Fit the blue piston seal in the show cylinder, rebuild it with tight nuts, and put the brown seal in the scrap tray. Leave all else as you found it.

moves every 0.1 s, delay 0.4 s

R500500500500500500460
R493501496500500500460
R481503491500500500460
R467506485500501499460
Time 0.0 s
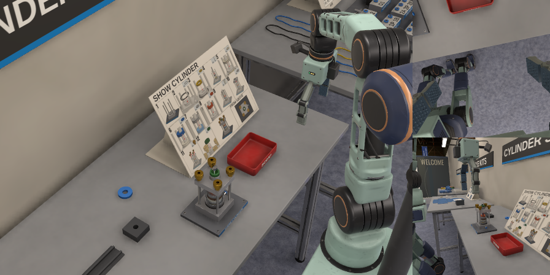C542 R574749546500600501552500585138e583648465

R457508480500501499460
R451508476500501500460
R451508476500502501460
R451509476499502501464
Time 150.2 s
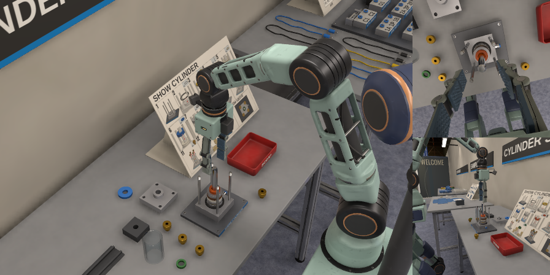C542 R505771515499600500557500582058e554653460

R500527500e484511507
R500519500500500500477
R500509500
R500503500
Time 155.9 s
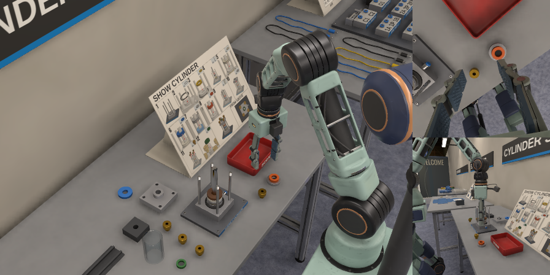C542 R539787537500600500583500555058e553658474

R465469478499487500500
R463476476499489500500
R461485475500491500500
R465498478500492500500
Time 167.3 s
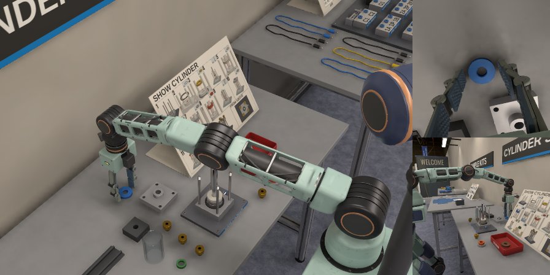C542 R435816533500600500557500582049e506727485

R500490500
R501480500
R505472499
R511469498
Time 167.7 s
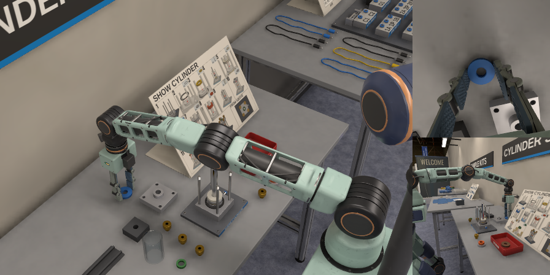C542 R435815533500600500557500582044e506728485

R523466495
R535467492e512438478
R542469490
R544470490
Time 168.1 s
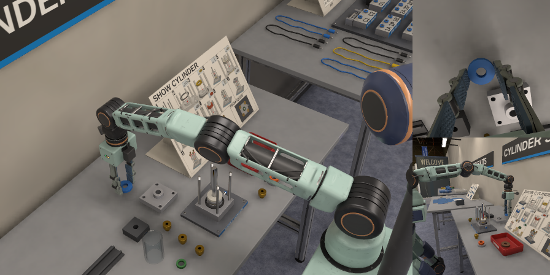C542 R436807532499600501557500582044e507721484

R543471490
R543471490
R543472490
R543471490
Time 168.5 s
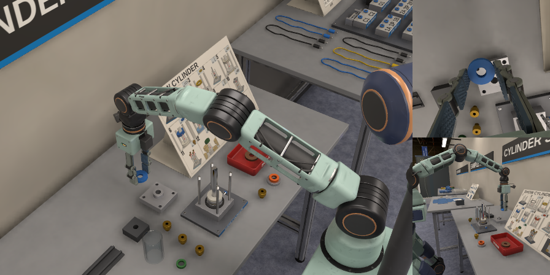C542 R454791528498600501557500582044e515689473

R544471490
R544471490
R544472490
R544475490
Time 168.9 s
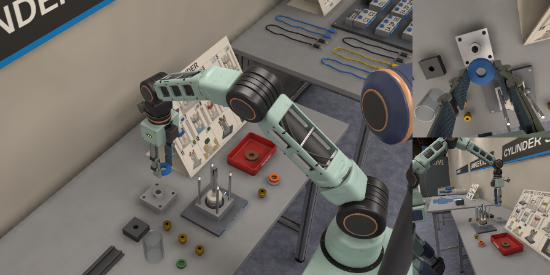C542 R473779523499600501557500582044e528671467

R544482490
R540491491
R528503494
R515512497
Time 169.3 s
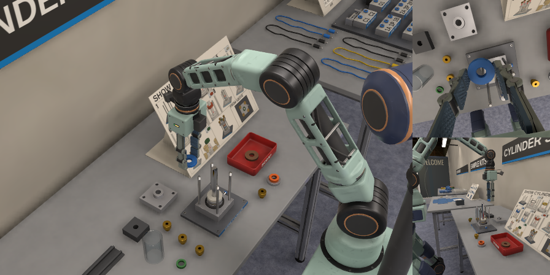C542 R492767518499600501557500582044e545657461

R505511500
R501504500
R500500500
hold
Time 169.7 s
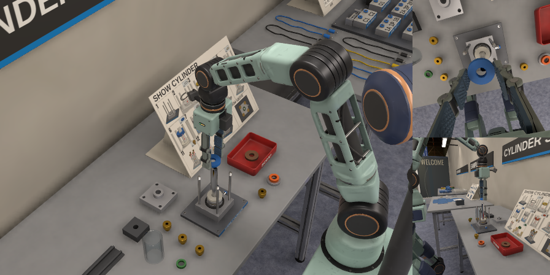C542 R505767515499600500557500582044e554653458

R500501500
R500505500
R500510499
R500513499
R500514500
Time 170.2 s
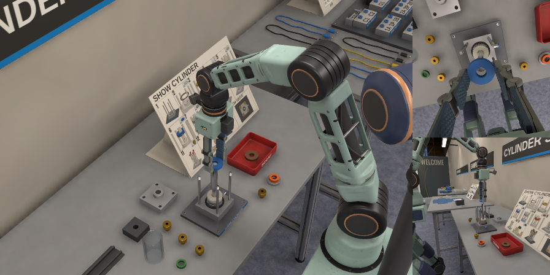C542 R505768515500600500557500582044e553653458

R500521500
R501530500e483510505
R500536500
R500539500
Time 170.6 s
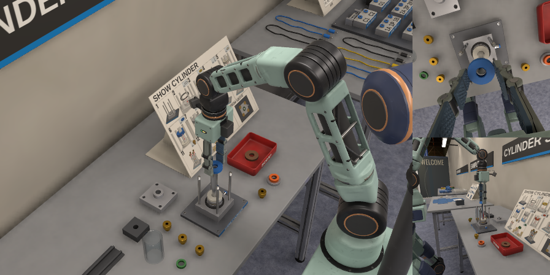C542 R505773515500600500557500582044e551655460

R501537500
R501532500
R500523499
R500514499
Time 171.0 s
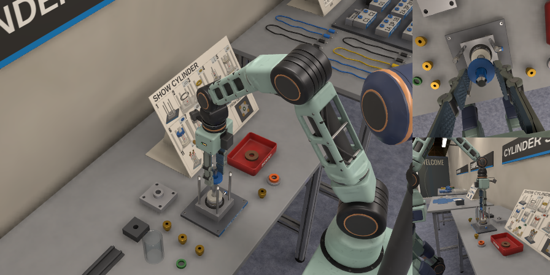C542 R505786515500600500557500582044e542660463

R500506500
hold
hold
R500501500500500500515
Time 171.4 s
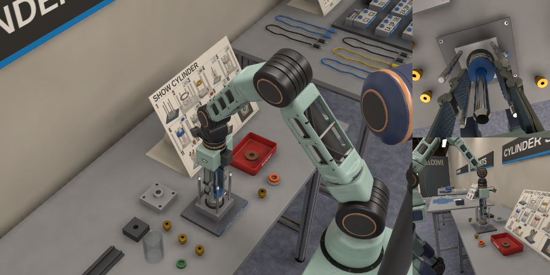C542 R505799515500600500557500582044e537664467

R500500500
R500492500
R500481500
R500470500
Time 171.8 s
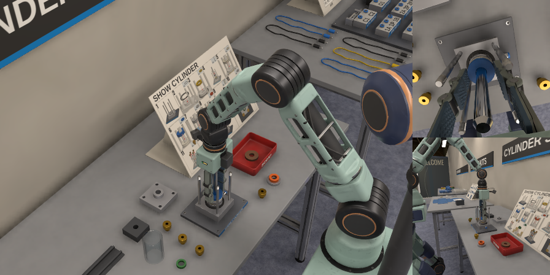C542 R505799515500600501557500582044e537664467

R500463500
R500459501
R500458500
R499459500
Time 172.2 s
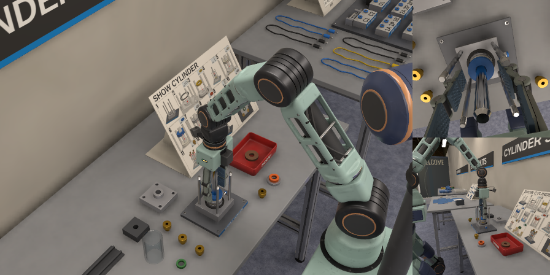C542 R505794515500600500557500582059e541661464

R501462501
R508471506500501499500
R517481511500503499500
R527495518499506500500
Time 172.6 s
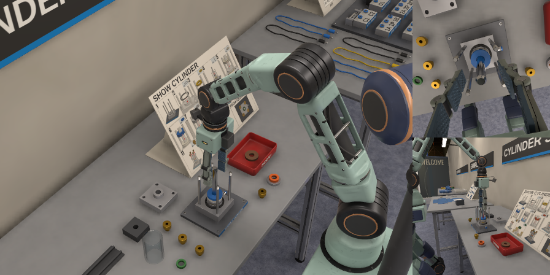C542 R505779515499600501557500582059e549656460

R536508524499509500500
R539519525500511500500
R536526523500511500500e491505512
R535531522500513499500
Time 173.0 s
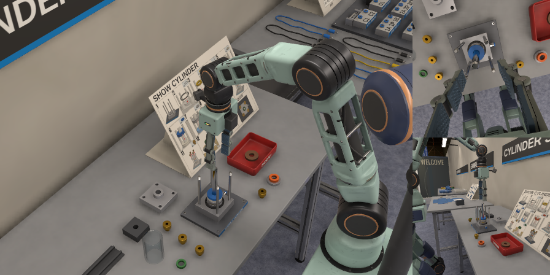C542 R510765518500600501559500581059e557652459

R533532522501513499500
R534534522501513500500
R533533521501513500500
R532534520500512500500
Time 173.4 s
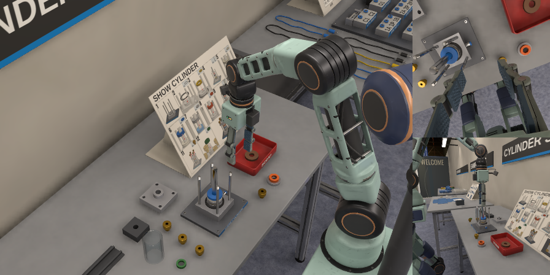C542 R527774529499600500572501570059e554654465

R531534519500511500500
R527534516501509500500
R520532512501506500500
R511527507501503500500
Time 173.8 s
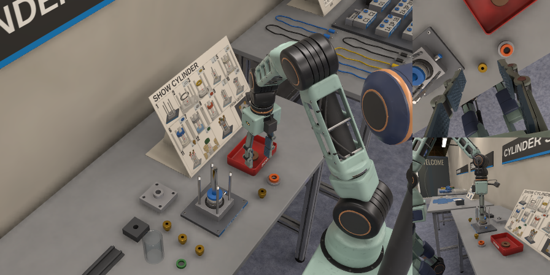C542 R541789538500600500584500554059e550660477

R504522503
R501513500
hold
hold
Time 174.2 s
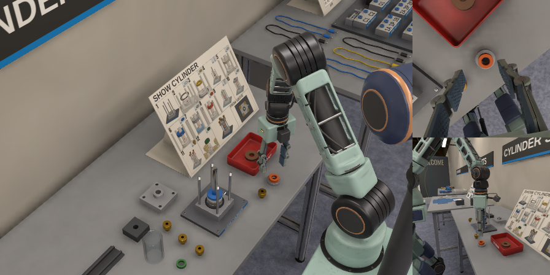C542 R551802544500600500590500544059e549666487

hold
R500509500500501500500
R500518499
R500519499
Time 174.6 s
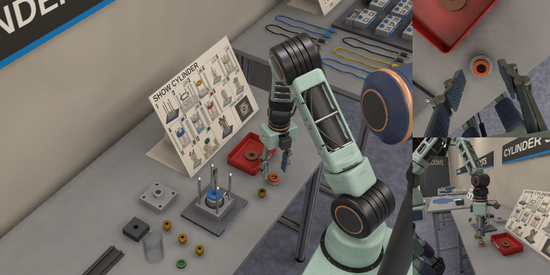C542 R552808545500600500590500543059e548669492

R500515500500500500476
R500508500
hold
hold
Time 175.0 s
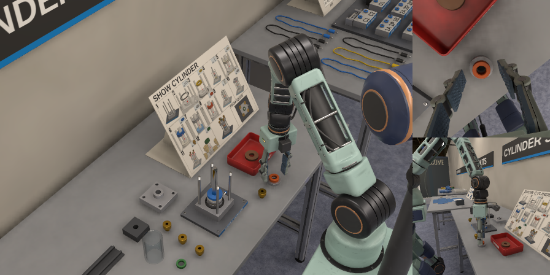C542 R552812545500600500591500542059e547671494

hold
hold
hold
hold
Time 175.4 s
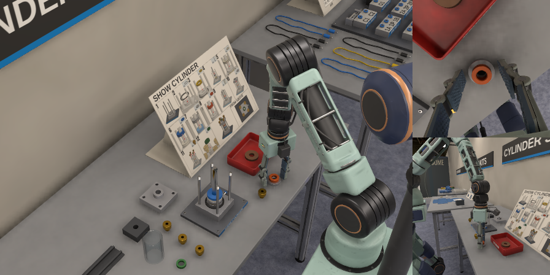C542 R552816545500600500591500542057e547674496

hold
R499491500500499500490
R498481499
R494473496500498500500
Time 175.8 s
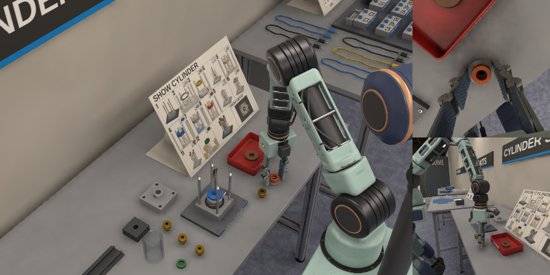C542 R552816545500600500591500542043e547674496

R488469492500496500500e497484474
R480466488500494499500e497482468
R473464484500492499500e501481466
R470462482500491500500e504481465
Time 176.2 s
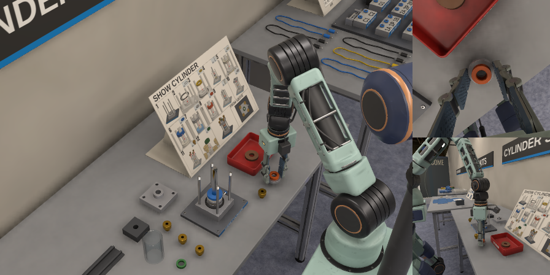C542 R552812545500600501590500543043e548671494

R470463481499490500500
R469463481499488500500
R468463481499487500500
R469464481500488500500
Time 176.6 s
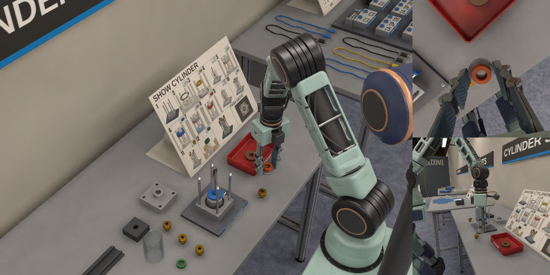C542 R542795538500600501585499552043e548661477

R469465481500488500500
R467468479499489500500
R464473478499490500500
R463482477499491500500
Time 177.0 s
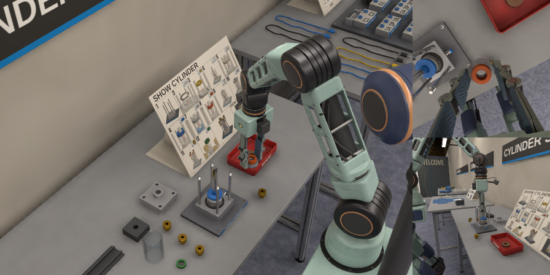C542 R529779530500600501574500567043e554654464

R466492478500492500500
R475505485500495500500
R487514493500497500500
R496511498
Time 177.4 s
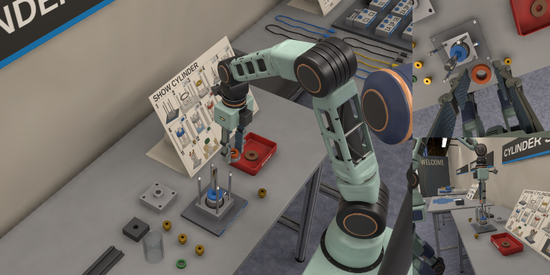C542 R516767522500600501564500577043e557652459

R500504499
hold
hold
R500506500
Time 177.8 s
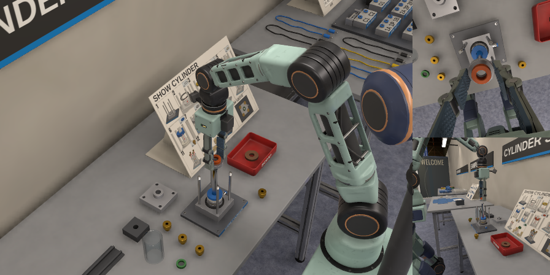C542 R505768515501600501557499582043e552654458

R500512500
R500517500
R500520500
R500530500
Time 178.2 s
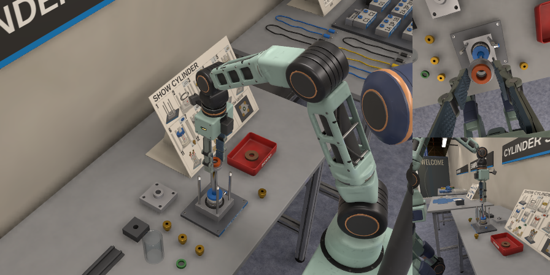C542 R505769515500600501557499582043e552654458

R500539500
R500543500
R501538500500500501500
R501529500e484512508
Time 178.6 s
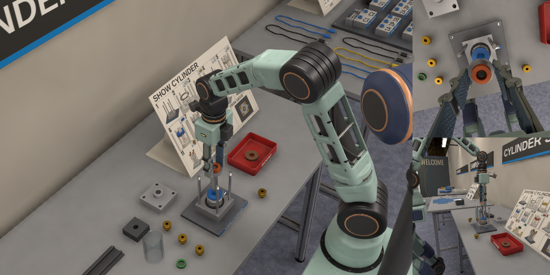C542 R505777515500600501557499582043e547656460

R500517500
R500507499
hold
hold
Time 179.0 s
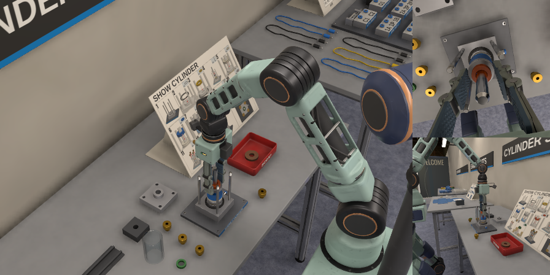C542 R505794515500600500557500582043e538663465

R500503499500500499515
R500501500
R500492500
R500478500
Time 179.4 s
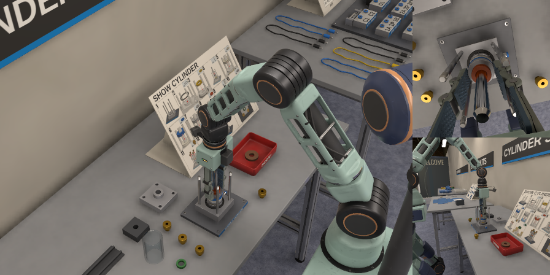C542 R505797515499600501557500582043e538663466

R500466500
R500460500
R500455500
R499455500500500500512
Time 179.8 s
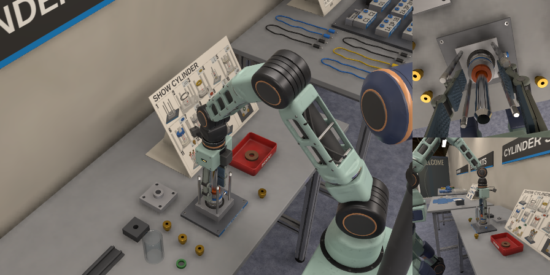C542 R505796515500600500557499582058e538663465

R497460498
R493467494
R482482483
R471496472
